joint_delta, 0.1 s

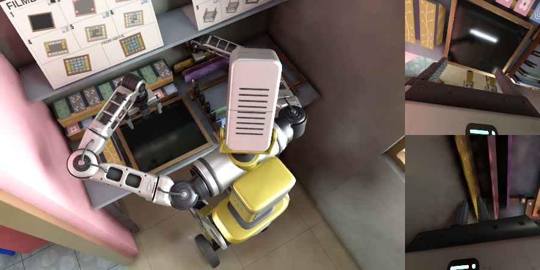R joints 78 25 -73 58 -120 75 -51, 663 -205 910, 40 -4 -92, -91 10 -40, 19. L joints 110 44 -91 108 108 -98 65, 403 167 1053, 0 0 -100, 0 -100 0, 110. Torso joints 386. Base. Camera -214 311 2049, 39 -25 -89, -56 -83 -1

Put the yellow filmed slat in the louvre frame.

R501491500480493482494500 B500500500
